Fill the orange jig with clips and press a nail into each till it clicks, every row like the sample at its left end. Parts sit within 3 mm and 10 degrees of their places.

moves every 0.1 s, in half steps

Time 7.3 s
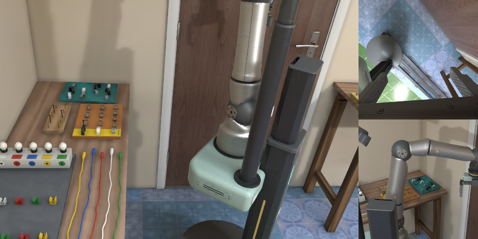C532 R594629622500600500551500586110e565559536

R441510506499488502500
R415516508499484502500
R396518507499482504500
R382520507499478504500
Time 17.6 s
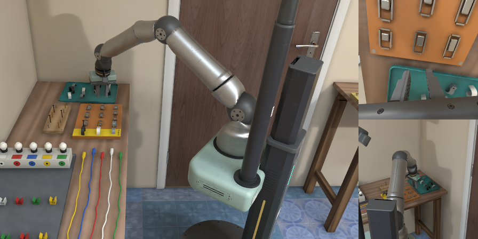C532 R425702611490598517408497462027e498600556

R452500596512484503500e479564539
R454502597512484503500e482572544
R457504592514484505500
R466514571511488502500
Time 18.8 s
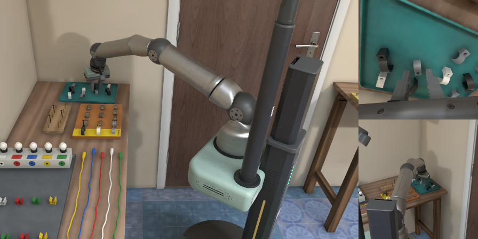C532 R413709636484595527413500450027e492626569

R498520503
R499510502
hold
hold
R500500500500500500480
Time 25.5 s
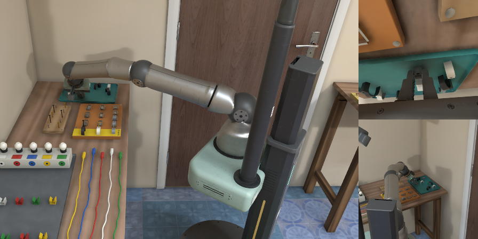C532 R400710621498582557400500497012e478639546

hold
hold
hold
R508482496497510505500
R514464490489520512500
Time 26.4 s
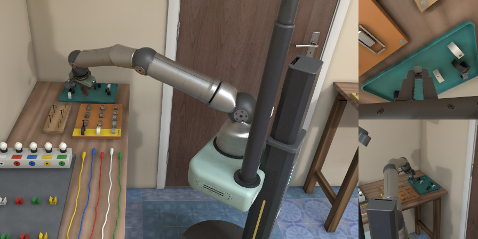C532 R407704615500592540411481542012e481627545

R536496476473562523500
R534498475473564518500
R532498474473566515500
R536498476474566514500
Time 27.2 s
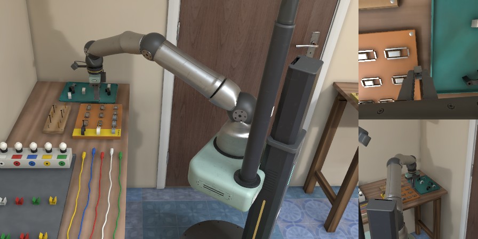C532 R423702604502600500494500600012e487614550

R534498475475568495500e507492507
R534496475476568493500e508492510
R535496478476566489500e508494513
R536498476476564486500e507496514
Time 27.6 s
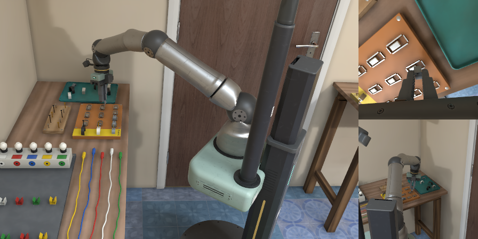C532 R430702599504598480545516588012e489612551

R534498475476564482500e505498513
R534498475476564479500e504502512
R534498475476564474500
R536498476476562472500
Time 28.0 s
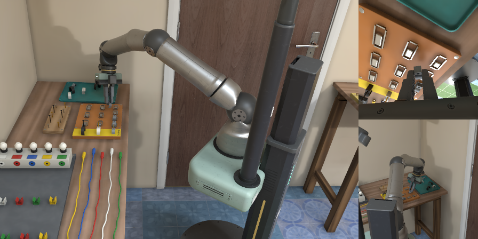C532 R438701593506591460584518552012e490612554

R535500478477560470500
R533506476478556468500
R525512481482544473500
R518518488487530479500
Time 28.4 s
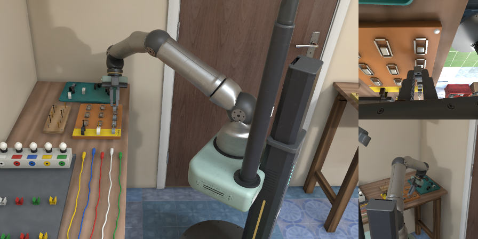C532 R444703589506583445599503515012e490614557

R509512494493516488500
hold
hold
hold
R500508500
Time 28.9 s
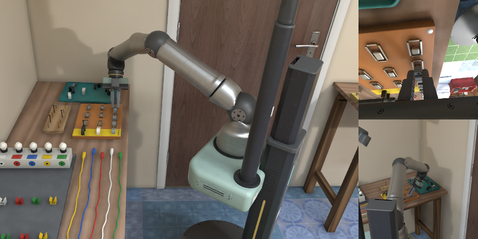C532 R445704588506582443599500511012e490615557

R500514500
R500518500
R499516502
hold
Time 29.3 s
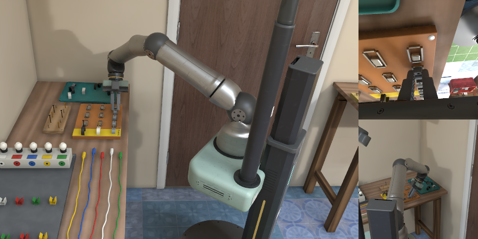C532 R445707588507581442599500511012e490617558

hold
R500504500
hold
R500504500502500501510
R500504500502500501507
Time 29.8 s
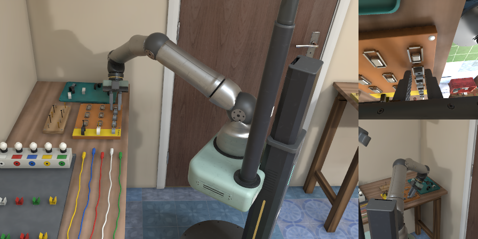C532 R445707588506582442599500511022e490617558

R500502500
R500498500502500501504
R499496504502500501508
R495482514506500499500
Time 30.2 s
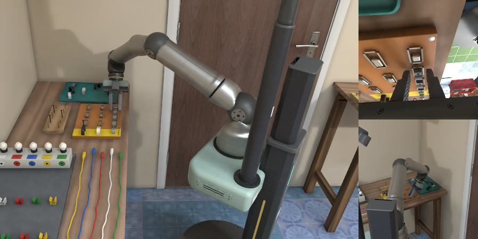C532 R445707589506582444599500511027e490617558

R491470528513502499500
R486478549523502501500
R480492569531500504500
R477498576534500504500e492512497
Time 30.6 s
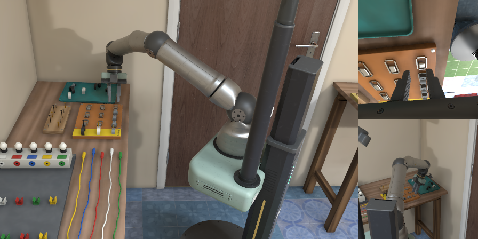C532 R441703601504592460600500510027e490615558

R476496578535502502500e489518495
R474496577537502503500
R476498578537502503500
R477498576537502503500
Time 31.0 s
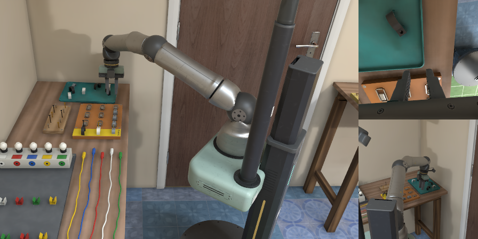C532 R436702618502599486600499508027e488619557

R477498576537500503500
R476496578535500505500
R476496578535502505500
R477500576535502505500
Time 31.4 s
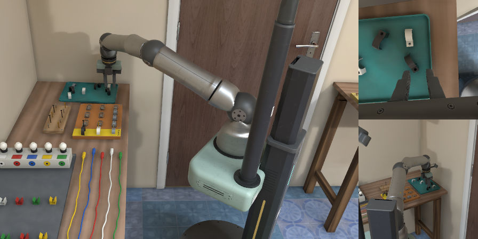C532 R431701635499599513600500507027e487624558

R477502574534502504500
R483512561528502502500
R489520541519500501500
R495516521509500501500
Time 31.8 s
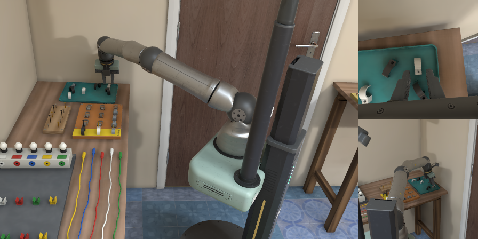C532 R427704647499595530600499507027e486632561

hold
R500500500502500501500
hold
hold
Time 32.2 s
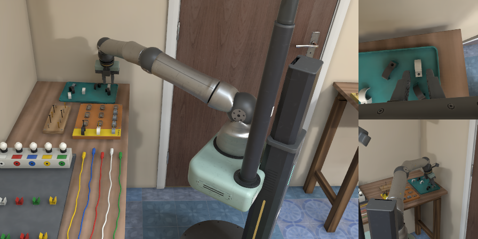C532 R427704647498595531600500506027e486632560

R501514503
R499526504
R499530504
R501526503
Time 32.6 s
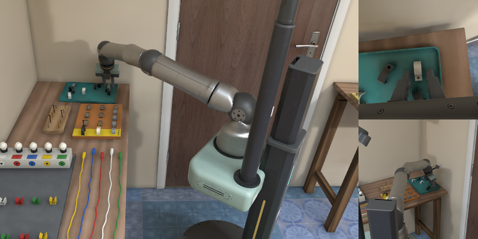C532 R427709648498595531600500506027e485635561

R499516502
hold
hold
R500500500500500500480
hold
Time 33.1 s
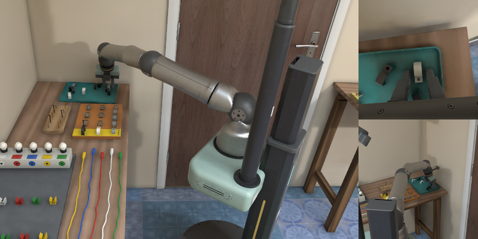C532 R427711648498595531600500506027e485636562

hold
hold
hold
R500500500500500500495
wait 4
R501474496498496499500
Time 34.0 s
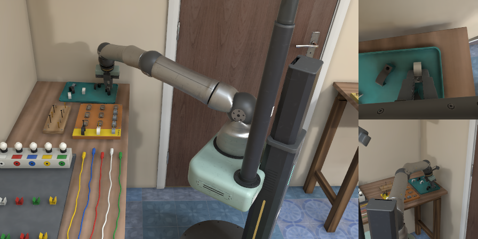C532 R427710648498595531600500507013e486636562

R501450488498488496500
R502450465492466490500
R504468445488444482500e499454470
R505482438487434479500
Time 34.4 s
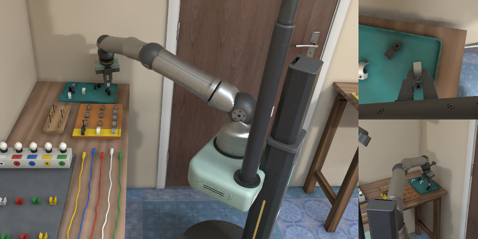C532 R428701639498597524592492538013e486627558

R505494436486430481500
R505500436487430484500
R503500435487430487500
R503500435486430488500
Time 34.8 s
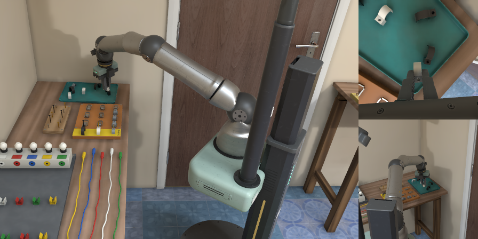C532 R429701625499599514558489581013e487618552

R504500437485430490500
R504500437484430492500
R505500436485428494500e508472488
R505500436485428497500e509472487
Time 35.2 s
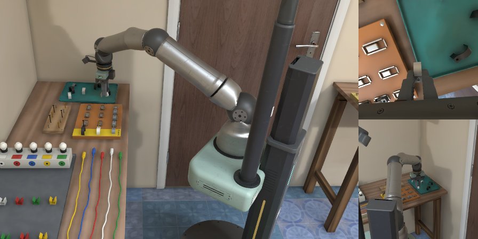C532 R430701611500600502507498600013e489610550

R503500435485428497500e512474493
R505500436486430500500
R505500436484430502500
R505500436485428504500
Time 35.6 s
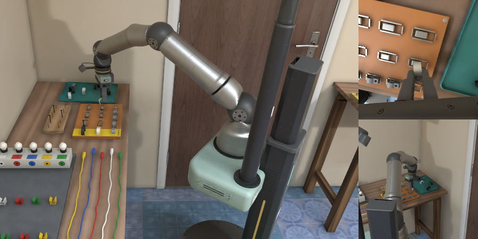C532 R431701596501600491454508588013e492604549

R504500437484428506500
R503498435484430509500
R505500436484430509500
R504500437485430512500
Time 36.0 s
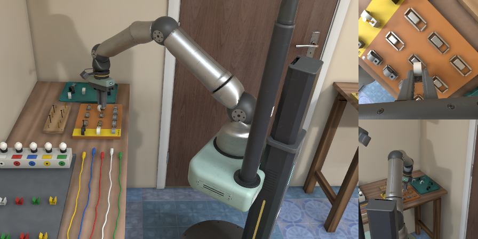C532 R432701582502598481414512550013e496599550

R502500436484430513500e512486503
R505502436483432515500e511488505
R504506437483436518500e510492510
R504514452487448515500
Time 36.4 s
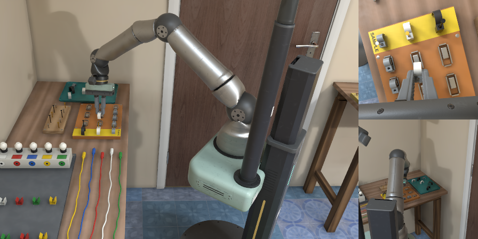C532 R432702568503595470400503501013e499597551

R502520468490464510500
R500514483494482506500
R501506496499494502500
hold
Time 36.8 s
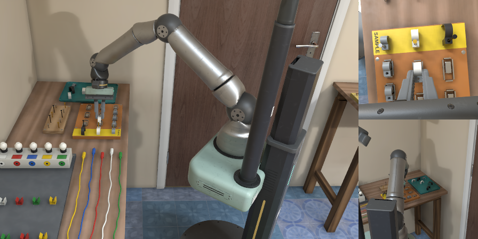C532 R433704565503595468401500488013e499598553

hold
R501506503
R501514503
R499518502
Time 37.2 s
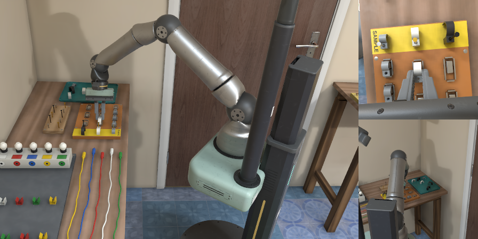C532 R433706565504595468401500489013e498598553

R500516500
R500510500
hold
hold
R499502502500502500510
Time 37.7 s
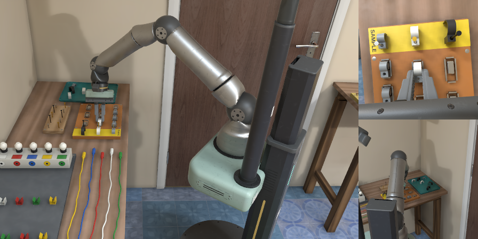C532 R433708565504595468401500489013e498599553

R501500503
hold
R500494500503500499507
R497478505
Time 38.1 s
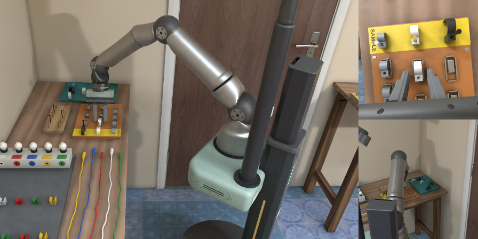C532 R433707565503595469401500490030e498599553

R493462514506498502500
R479468541517498504500
R465486566525496505500
R462498578530496506500
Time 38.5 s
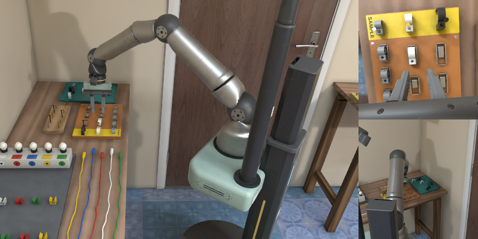C532 R428701574502598480401499487030e498598552

R461498580532496507500
R459498578533496508500
R461500580533496508500e476526486
R461498580532496507500
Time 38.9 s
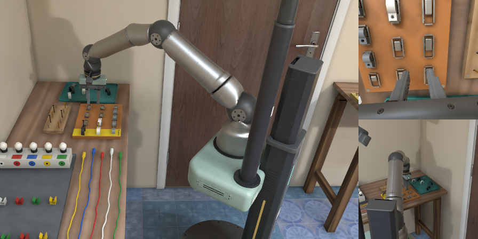C532 R420701592497600504401497484030e493604550

R461498580533496505500
R461500580533496505500
R461498580534496506500
R462498581534496506500
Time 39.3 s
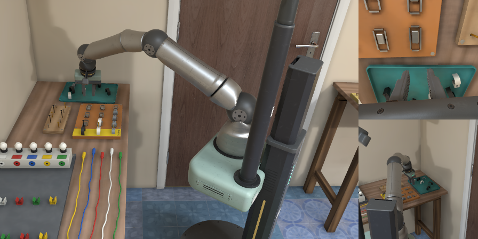C532 R411701610492596528402498480030e488612549

R461500580533496505500
R461502580533498505500
R463504576531498504500
R471512557524498504500
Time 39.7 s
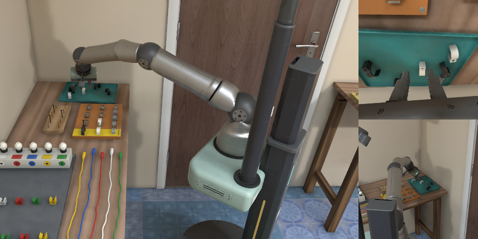C532 R402701627488586550402500478030e483626551

R481522538515498503500
R492516519509498501500
hold
R500500500
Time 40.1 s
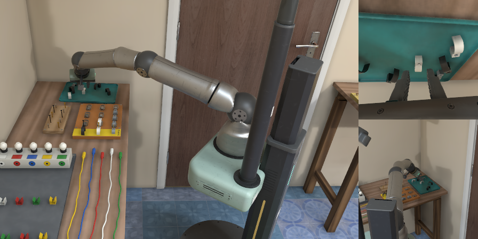C532 R400704632487582556403500477030e482633553

hold
R500504500
R498514503
R497526505
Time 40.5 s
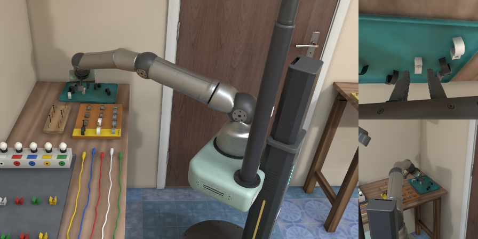C532 R400706632487582556403500477030e482634553

R498530506
R498526506
R498516503
hold
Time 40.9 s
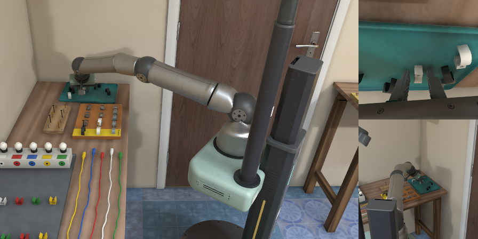C532 R399710633487582556403500477030e482639555

hold
R502500501500502500477
hold
R500500500
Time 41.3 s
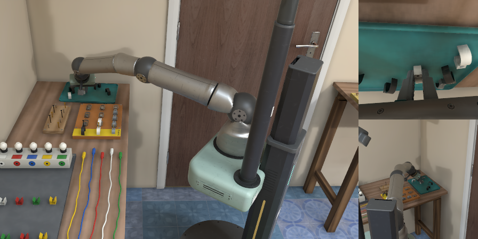C532 R399710633487582556403500478013e481639555

hold
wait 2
R503476495497506505500
R507456490490516510500
R513458477480534518500
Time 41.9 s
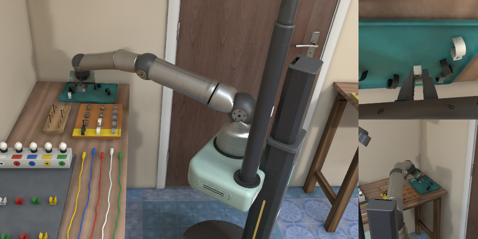C532 R400705632487583554402496483013e482635554

R520478467470550523500
R522488464468556526500
R524494465467560524500
R523498462468560519500e506478499
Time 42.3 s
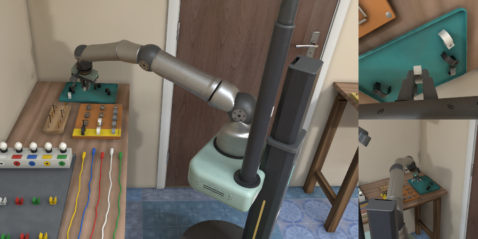C532 R405702625490592538406478528013e484627554

R521500461469560518500e505480496
R521498461471562514500
R524500465471564511500
R522500464470564509500
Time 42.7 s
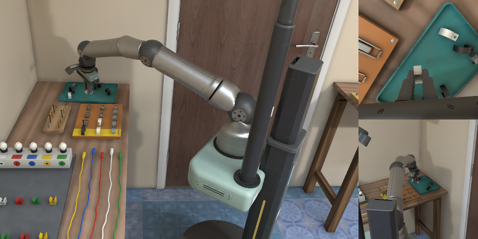C532 R410702616493598520433480572013e486622554

R522498464471564504500
R523498462472566503500
R522500464471566500500
R522498464472564495500
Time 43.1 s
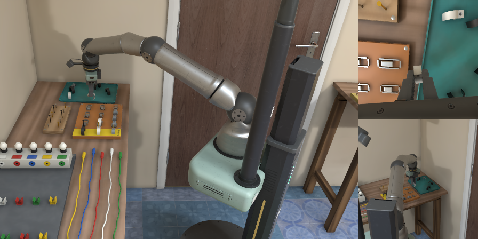C532 R414701608496600501478498597013e487620555

R522500464474564492500
R522498464475566490500
R522498464475566488500
R522500464475564483500
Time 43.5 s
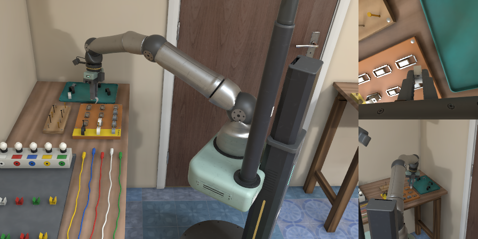C532 R419701600499598483528517594013e488618557

R523500462475562480500
R522500464474562478500e498506499
R522498464476562474500e498504499
R521500461479560471500e499502502
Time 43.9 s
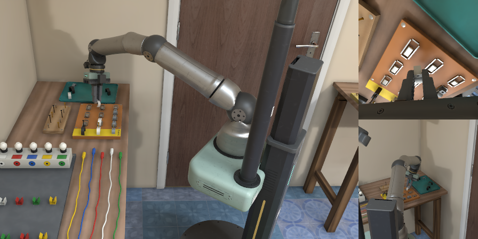C532 R424701592503593464571523566013e488619557

R522500464478560468500e501504503
R522502464478558465500
R521506466479554467500
R516512472483544472500
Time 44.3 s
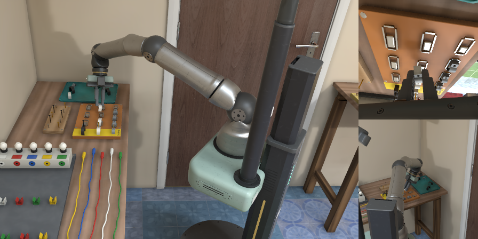C532 R429702584506585448596509525013e488620557

R512518482489530478500
R506514492493514488500
R502504497
hold
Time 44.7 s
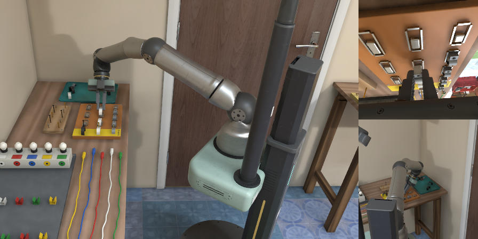C532 R431704581506581442599500511013e488622558

R500500500
R500502500
R500508500503500499500
R500514500
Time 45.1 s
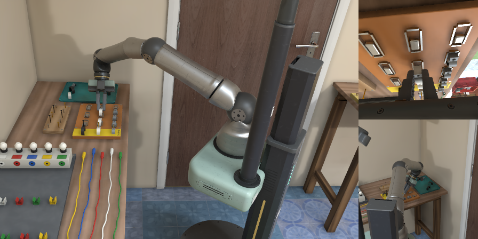C532 R431705581507582443599500511013e488622558

R499518502
R499516502
R500508500
R500504500
hold
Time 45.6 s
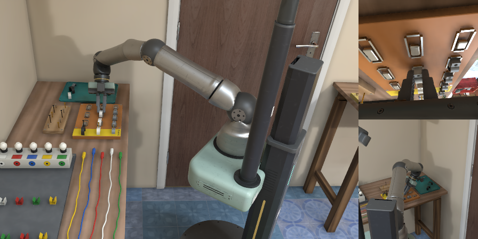C532 R431707581507582443599500511013e487623558

hold
R500502500500500500510
hold
R499500502
R499494502502500501509
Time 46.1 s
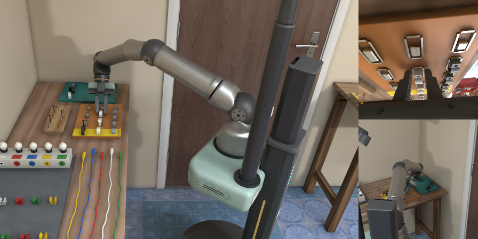C532 R431708582507582443599500511023e487623558

R497476505505498503500
R487460513510496507500
R460468534526492515500
R437488554545486523500
